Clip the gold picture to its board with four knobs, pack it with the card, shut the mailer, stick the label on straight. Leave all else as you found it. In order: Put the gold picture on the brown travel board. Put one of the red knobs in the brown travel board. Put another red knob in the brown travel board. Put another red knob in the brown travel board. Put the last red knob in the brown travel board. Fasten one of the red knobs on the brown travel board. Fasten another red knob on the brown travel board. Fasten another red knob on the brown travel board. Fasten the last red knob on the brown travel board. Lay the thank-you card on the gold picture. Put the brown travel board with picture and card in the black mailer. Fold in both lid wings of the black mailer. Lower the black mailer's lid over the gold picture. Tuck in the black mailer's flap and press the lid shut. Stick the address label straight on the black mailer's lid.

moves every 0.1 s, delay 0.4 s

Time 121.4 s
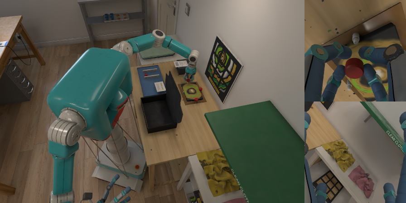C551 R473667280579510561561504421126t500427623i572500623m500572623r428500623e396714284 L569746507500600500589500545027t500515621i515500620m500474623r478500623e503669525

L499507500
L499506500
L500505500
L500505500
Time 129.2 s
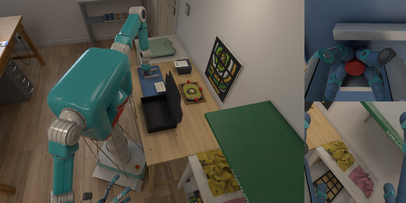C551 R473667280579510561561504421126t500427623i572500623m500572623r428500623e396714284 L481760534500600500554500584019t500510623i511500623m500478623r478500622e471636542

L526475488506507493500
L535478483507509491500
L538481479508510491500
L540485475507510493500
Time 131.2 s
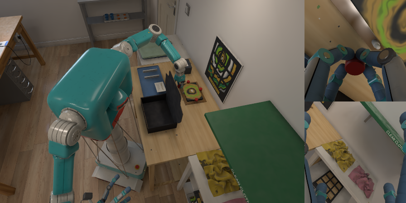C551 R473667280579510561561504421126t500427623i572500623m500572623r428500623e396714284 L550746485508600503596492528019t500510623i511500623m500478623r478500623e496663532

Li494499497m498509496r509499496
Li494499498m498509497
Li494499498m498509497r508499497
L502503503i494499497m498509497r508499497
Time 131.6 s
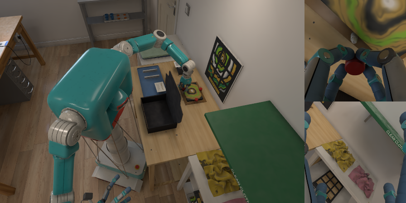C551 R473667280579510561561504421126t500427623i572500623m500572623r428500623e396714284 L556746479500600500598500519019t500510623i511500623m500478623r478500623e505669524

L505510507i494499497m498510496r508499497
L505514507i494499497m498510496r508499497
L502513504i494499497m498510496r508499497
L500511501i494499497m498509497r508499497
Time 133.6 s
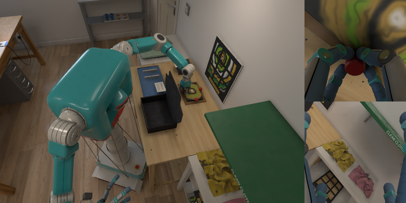C551 R473667280579510561561504421126t500427623i572500623m500572623r428500623e396714284 L558756482500600500598500519022t500512623i512500623m500476623r477500623e505674522

Lt500515499i510500500m500498500r493500500
Lt500503500i507500501m500503500
Lt500496501m500504500r501500500
Lt500494501i504500501r503500500
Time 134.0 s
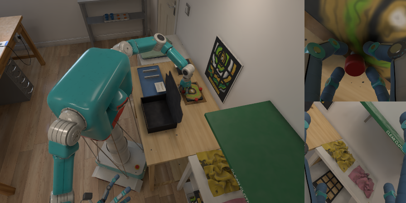C551 R473667280579510561561504421126t500427623i572500623m500572623r428500623e396714284 L558756482500600500598500519045t500527623i524500622m500468623r468500623e505675522

Lr505500500
Lr505500500
L500495500
L499488500i502500501
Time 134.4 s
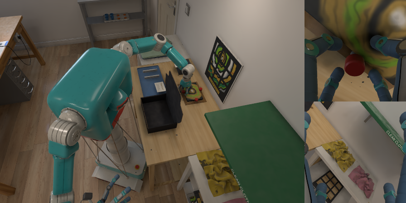C551 R473667280579510561561504421126t500427623i572500623m500572623r428500623e396714284 L558756482500600500598500519050t500532623i530500623m500469623r464500623e505674522

L501482501i499500500
L504479502i497500500
L510478504
L518477508
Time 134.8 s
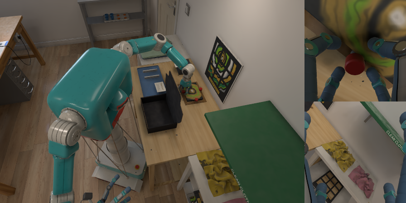C551 R473667280579510561561504421126t500427623i572500623m500572623r428500623e396714284 L558755482500600500598500519046t500530623i532500623m500470623r469500623e505674522

L525476511
L529476512
L524482510
L511491505
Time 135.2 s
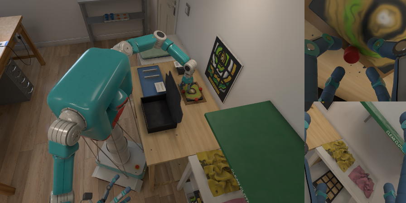C551 R473667280579510561561504421126t500427623i572500623m500572623r428500623e396714284 L563745484500600500598500519046t500530623i530500623m500470623r470500623e506669522

hold
hold
hold
L499502508500496500500t500495500i495500500m500505500r504500500
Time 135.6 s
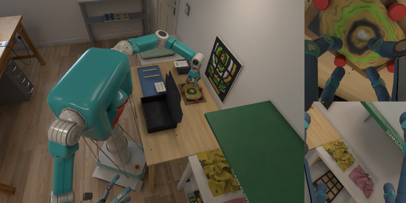C551 R473667280579510561561504421126t500427623i572500623m500572623r428500623e396714284 L572738488500600500598500519046t500530623i530500623m500470623r470500623e509667519

L498504516500492500500
L497505518500490500500t500495500i494500500m500505500r504500500
L497505518500490500500t500495500i494500500m500505500r504500500
L497504518500490500500t500495500i494500500m500505500r504500500
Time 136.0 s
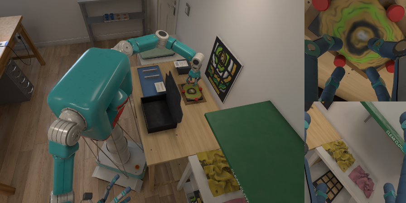C551 R473667280579510561561504421126t500427623i572500623m500572623r428500623e396714284 L572738488500600500598500520045t500530623i530500623m500471623r470500623e509667519

L497505518500490500500t500495500i494500500m500505500r504500500
L497506518500490500500t500495500i494500500m500505500r504500500
L497506517500491500500t500495500i494500500m500505500r504500500
L497509514500492500500t500495500i494500500m500505500r504500500
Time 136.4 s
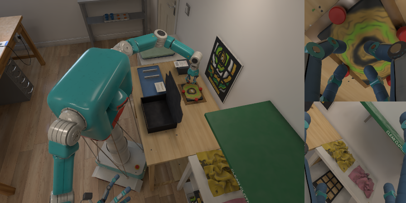C551 R473667280579510561561504421126t500427623i572500623m500572623r428500623e396714284 L571741496500600500594500534033t500523623i523500623m500477623r475500623e507667522

L498511511500493500500t500495500i494500499m500505500r505500500
L498513509500495500500t500495500i494500499m500505500r505500500
L499515507500497500500t500495500i494500500m500505500r505500500
L499515503t500495500i495500500m500505500r505500500
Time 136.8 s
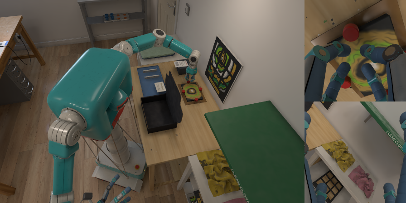C551 R473667280579510561561504421126t500427623i572500623m500572623r428500623e396714284 L570745504500600500587500549019t500516623i515500624m500483623r480500623e504668524

L499515500t500495500i495500500m500506500r505500500
L500513500t500495500i494500500m500506500r505500500
L499516500500500501500t500495500i495500500m500505500r505500500
L499517499t500495499m500506499r505500500
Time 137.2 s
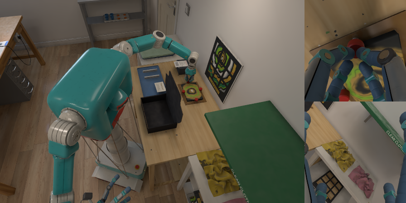C551 R473667280579510561561504421126t500427623i572500623m500572623r428500623e396714284 L569750507500600500585500553009t500510623i510500623m500488623r485500623e504671524

Lm500506499r505500500
Lm500506499r506500500
Lt500496498i496500498m500504498r504500499
L498516499t500483489i477500484m500523484r521500485
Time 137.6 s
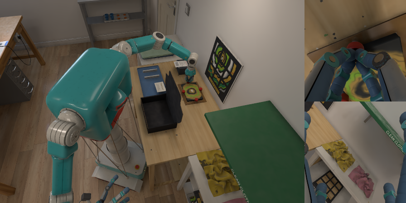C551 R472667280579509561561504421126t500427623i572500623m500572623r428500623e396714284 L569752507501600500584499554003t500507625i507500624m500491624r490500623e504672523

L498505499t500471477i462500465m500537466r536500466
L499493497t500465466i457500448m500543449r541500450
L510485487t500466468m500541451r540500453
L524482477i458500450
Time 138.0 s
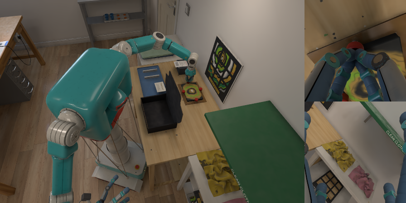C551 R472667280579509561561504421126t500427623i572500623m500572623r428500623e396714284 L569752507501600500584499554001t500507624i507500624m500492624r492500624e504672523

L533489468r539500454
L538497466
L535504468
L529509473
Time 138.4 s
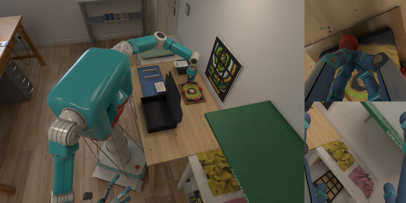C551 R473667280579510561561504421126t500427623i572500623m500572623r428500623e396714284 L573748504500600500585500553000t500505623i505500623m500495622r495500622e506671522

L517511484
L505513495t500470473i461500458m500537460r536500462
L500513501t500475480i466500469m500532470r530500472
L498513502t500476481i467500470m500532471r530500473
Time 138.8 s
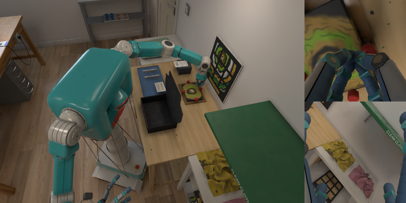C551 R473667280579510561561504421126t500427623i572500623m500572623r428500623e396714284 L590749488499600499585501553000t500505623i505500623m500495622r495500622e521676496

L499514502t500467468i459500450m500540451r539500454
L499512502i458500450
L499503502m500541452
L499492500t500467469
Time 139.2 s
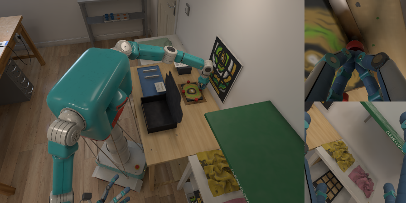C551 R472667280579509561561504421126t500427623i572500623m500572623r428500623e396714284 L591752486500600499585500553000t500505623i505500623m500495623r494500622e523678490

L492485488
L484482472r539500454
L478488461
L477496455
